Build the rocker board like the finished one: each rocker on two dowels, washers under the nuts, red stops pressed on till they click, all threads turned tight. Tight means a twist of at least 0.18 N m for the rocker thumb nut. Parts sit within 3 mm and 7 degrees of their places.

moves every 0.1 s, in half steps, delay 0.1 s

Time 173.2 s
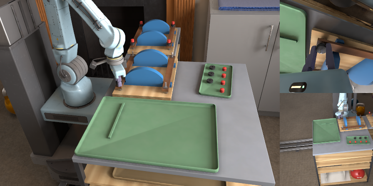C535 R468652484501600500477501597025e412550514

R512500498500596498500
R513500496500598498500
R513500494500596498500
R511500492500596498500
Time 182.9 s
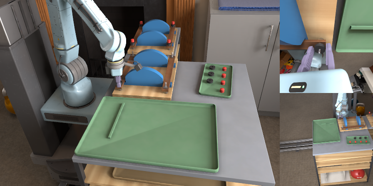C535 R469652477501600500513499401034e416550512

R511500506500400500500
R511500508500400500500
R511500510500398500500
R508502511500398500500
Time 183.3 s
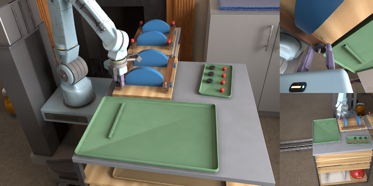C535 R472652478501600500578499438034e417550511

R504500513498400500500
R502500514498400500500
R500500514500400500500
R496500514500398500500
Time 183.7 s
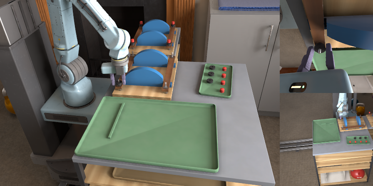C535 R473652481501600500600499509034e417550512

R492500513500398500500
R492500511500402500500
R493500509498404500500
R489500507498404500500
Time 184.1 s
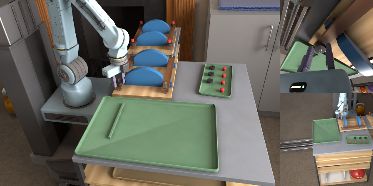C535 R472652483501600500566499575034e416550513

R487500504500404500500
R487500504500404500500
R488500502498406500500
R486500498498406500500
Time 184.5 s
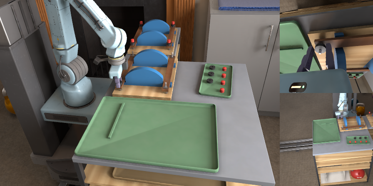C535 R469652485501600500499500600034e413550514

R488500496500408500500
R489500494500408500500
R489500492500406500500
R491500491500408500500
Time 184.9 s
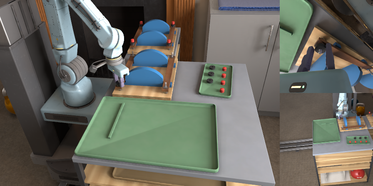C535 R466652484501600500434501575034e411550514

R493500489500408500500
R496500487498408500500
R498500488498408500500
R500500488500408500500
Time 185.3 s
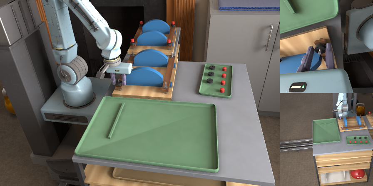C535 R465652481501600499401501515034e410550514

R502500486500408500500
R503500490500426500466
R506500499500462500500
R506500501
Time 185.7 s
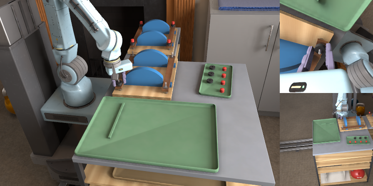C535 R465652479501600500410501457031e411550513

hold
hold
hold
hold
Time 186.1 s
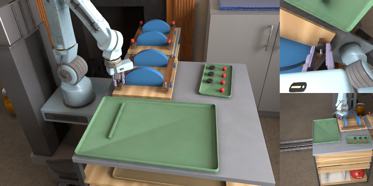C535 R466652479501600500411501455025e412550513

R497500504500540500500
R497500508500580500500
R499500510500594500500
R501500510500596500500
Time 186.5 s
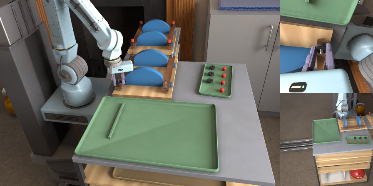C535 R466653480501600500400501492025e411550513

R503500508502596500500
R505500509502594500500
R507500507500594500500
R507500507500594500500
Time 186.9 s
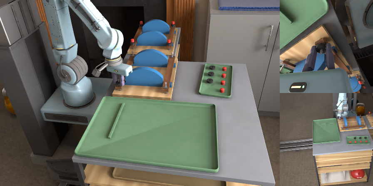C535 R466653483501600500420501560025e411550514

R509500505500596500500
R512500504500596500500
R512500502500594500500
R512500500500594500500
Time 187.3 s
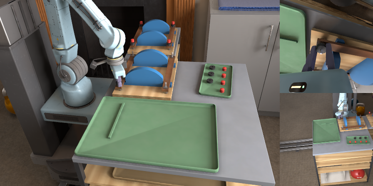C535 R468653484501600499479501598025e412550514

R512500498500594500500
R513500496500596498500
R511500493500596498500
R509500491502596498500
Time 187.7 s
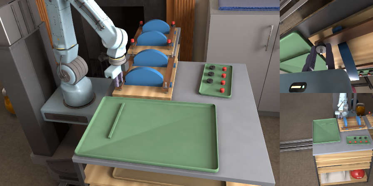C535 R470653484501600499549500587025e414550513

R510500489502598498500
R508500487500598500500
R506500487500598500500
R504500486500600498500
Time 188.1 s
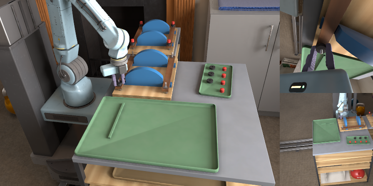C535 R472653482501600500595500530025e416550512

R500500484500602500500
R498500486500602500500
R496500485500602498500
R494500487500592498500
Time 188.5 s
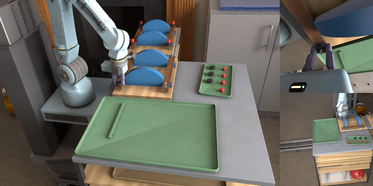C535 R472653480501600500589499455025e417550512

R493500489500576500500
R495500491500560500500
R495500493500546500500
R497500495500532500500
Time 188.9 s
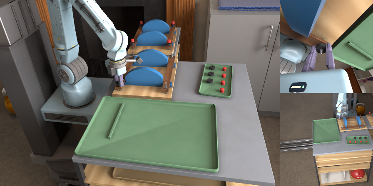C535 R471653478501600500555499416025e417550512

hold
hold
R500500500500500500500
hold
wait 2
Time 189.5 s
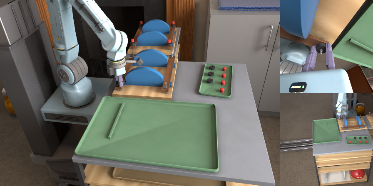C535 R471653478501600500547500412025e417550512

hold
R500500498500500500510
R500500498500502500508
R498500498
R498500498500502500500
hold
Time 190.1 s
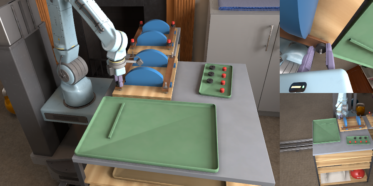C535 R470653478501600500546500411033e417550512

hold
hold
R500476500
R502448498
